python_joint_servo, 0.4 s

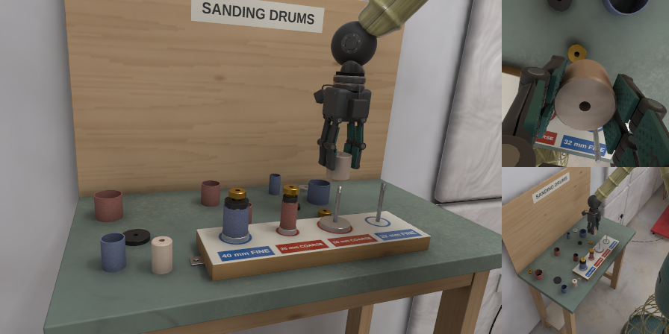R joints 153 36 0 118 -53 -42 49, 613 -416 998, 0 0 -100, -40 -91 0, 46. Torso joints 672. Camera 198 245 1180, 69 -67 -27, -68 -73 5
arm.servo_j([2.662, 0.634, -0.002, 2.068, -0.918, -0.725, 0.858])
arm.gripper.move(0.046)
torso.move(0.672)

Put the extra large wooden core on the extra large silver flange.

arm.servo_j([2.710, 0.557, 0.047, 2.179, -0.884, -0.699, 0.960])
arm.gripper.move(0.038)
